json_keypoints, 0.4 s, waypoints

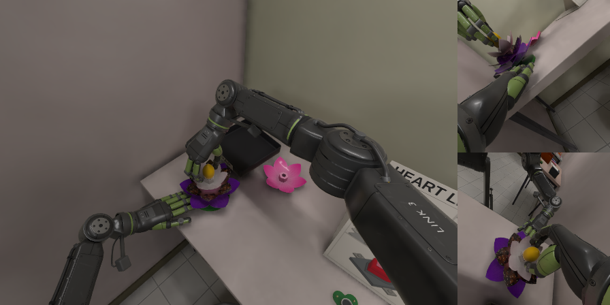R 465 116 908, 0 -1 -100, -73 69 0, 42, tips 14 18 124, 24 76 125, 6 75 124, -10 41 57, -22 41 51. L 368 213 746, 22 -26 -94, -61 71 -34, 30, tips 56 -104 74, 27 -144 96, 5 -154 101, -18 -144 99, -39 -121 88. Base. Head 7 49. Camera 98 12 1417, 66 8 -75, 12 -99 0
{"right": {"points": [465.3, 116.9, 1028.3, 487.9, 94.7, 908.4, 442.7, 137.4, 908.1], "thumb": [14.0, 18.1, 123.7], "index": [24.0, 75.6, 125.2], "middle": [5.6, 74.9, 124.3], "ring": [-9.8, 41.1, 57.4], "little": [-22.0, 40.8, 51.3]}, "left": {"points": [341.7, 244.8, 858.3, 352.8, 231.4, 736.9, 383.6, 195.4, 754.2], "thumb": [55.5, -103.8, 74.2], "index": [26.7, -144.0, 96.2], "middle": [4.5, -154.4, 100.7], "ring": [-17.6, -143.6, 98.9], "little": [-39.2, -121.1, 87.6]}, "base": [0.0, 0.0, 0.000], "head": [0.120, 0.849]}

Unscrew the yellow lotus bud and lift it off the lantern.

{"right": {"points": [466.7, 115.9, 1028.0, 471.6, 83.1, 908.4, 461.0, 146.0, 907.7], "thumb": [15.0, 17.1, 124.7], "index": [24.2, 75.5, 125.0], "middle": [6.6, 75.9, 125.3], "ring": [-9.9, 40.3, 62.2], "little": [-21.0, 39.5, 58.2]}, "left": {"points": [344.5, 241.8, 852.3, 355.2, 226.8, 732.4, 377.2, 201.4, 742.7], "thumb": [55.5, -103.7, 74.3], "index": [26.7, -144.0, 96.3], "middle": [1.7, -137.3, 116.7], "ring": [-16.7, -143.4, 99.5], "little": [-40.4, -123.3, 84.5]}, "base": [0.1, -0.1, 0.000]}
